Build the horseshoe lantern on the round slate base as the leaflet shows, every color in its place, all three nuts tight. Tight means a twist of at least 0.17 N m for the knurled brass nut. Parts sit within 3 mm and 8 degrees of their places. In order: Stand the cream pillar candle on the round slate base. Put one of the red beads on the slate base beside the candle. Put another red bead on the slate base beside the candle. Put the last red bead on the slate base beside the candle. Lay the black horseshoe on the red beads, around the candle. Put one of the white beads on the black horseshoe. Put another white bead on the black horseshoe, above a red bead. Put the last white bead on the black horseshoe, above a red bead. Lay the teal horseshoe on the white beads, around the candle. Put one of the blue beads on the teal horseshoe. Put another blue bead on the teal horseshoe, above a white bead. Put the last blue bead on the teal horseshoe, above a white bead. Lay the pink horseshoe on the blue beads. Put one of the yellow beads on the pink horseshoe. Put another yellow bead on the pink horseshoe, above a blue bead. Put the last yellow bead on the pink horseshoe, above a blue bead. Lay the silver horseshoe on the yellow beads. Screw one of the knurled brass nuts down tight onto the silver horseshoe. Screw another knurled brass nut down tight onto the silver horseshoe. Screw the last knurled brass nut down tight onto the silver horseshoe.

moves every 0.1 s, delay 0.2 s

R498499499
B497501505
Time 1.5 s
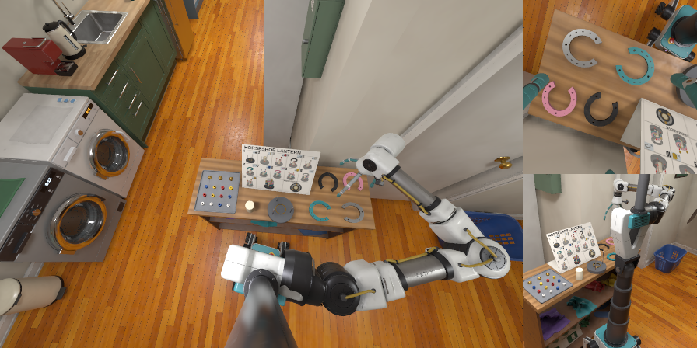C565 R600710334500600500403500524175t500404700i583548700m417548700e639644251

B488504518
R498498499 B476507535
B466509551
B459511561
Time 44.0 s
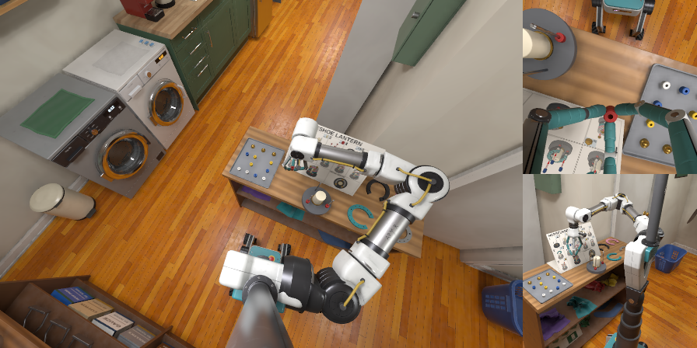C565 R540710348500600502420499560014t500488699i512507699m488507699e612628291

R562498469
R555502473
R539507480
R523511488e513509479
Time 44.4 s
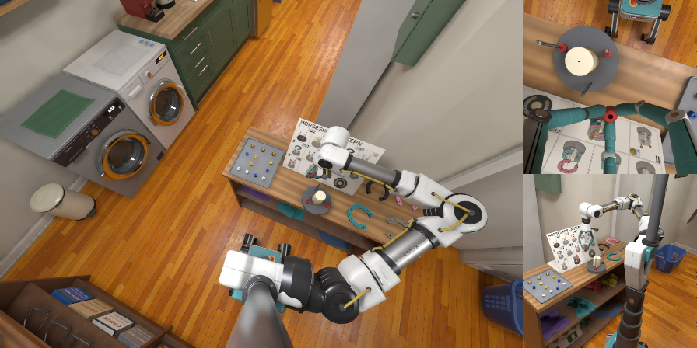C565 R562709338500600501420499560014t500488699i512507699m488507699e627632272

R509509495
hold
R499500499
hold
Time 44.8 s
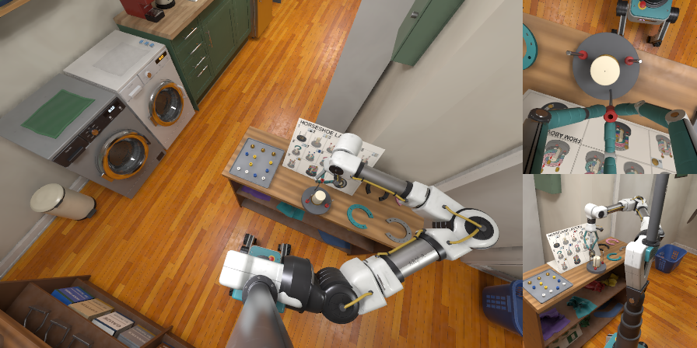C565 R568713335500600501420500560014t500488699i512507699m488507699e630634267

hold
hold
hold
R497499500
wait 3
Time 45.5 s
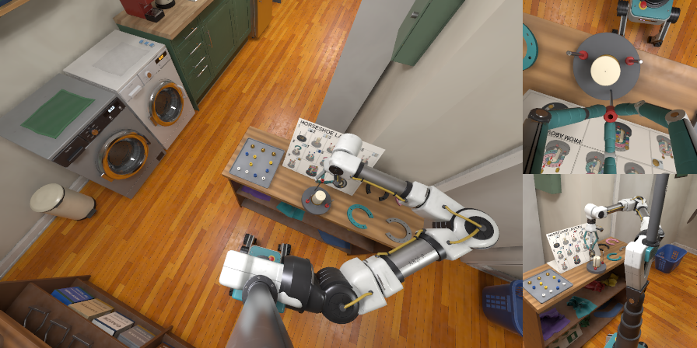C565 R568713335500600501420500560014t500488699i512507699m488507699e630634268

hold
R499500499
R499502499
R498505499t500505499i492497498m509495497
R498506499
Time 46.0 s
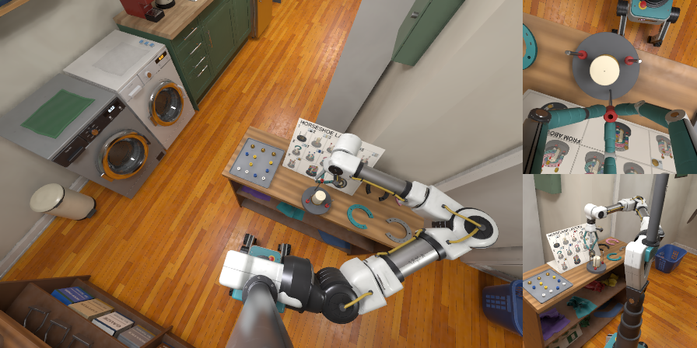C565 R568713335500600501420500560014t500488699i512507699m488507699e630634268

R498506499
hold
R499502499
R499500499
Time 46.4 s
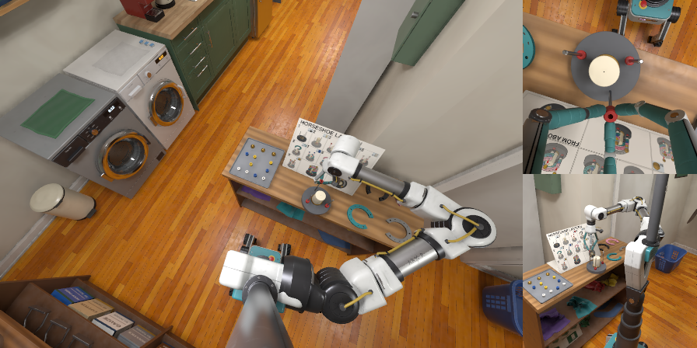C565 R568715335500600501420500560014t500488699i512507699m488507699e630635268

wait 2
R499501499
R499504499
R499510499
R498517500
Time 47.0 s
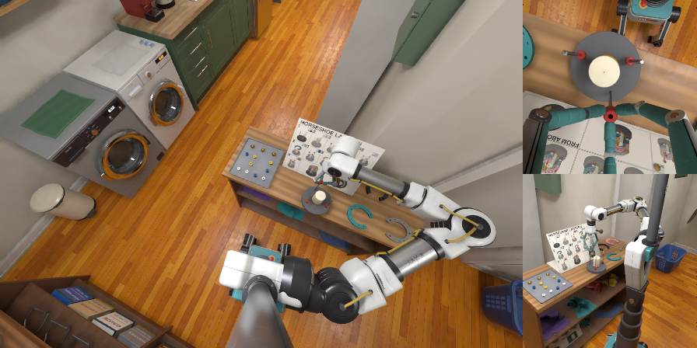C565 R568716335500600501420500560014t500488699i512507699m488507699e630636268

R498525500
R499532500
R499536499e501515503
R499538499i492496497
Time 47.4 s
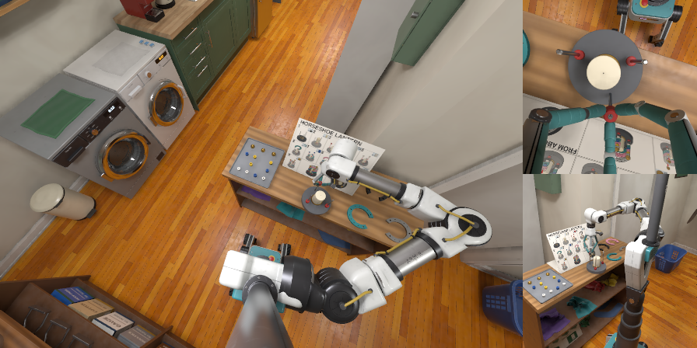C565 R568723335500600500420500560014t500488699i512507699m488507699e630640269

R499538499
R499537499
R499527499
R498517499
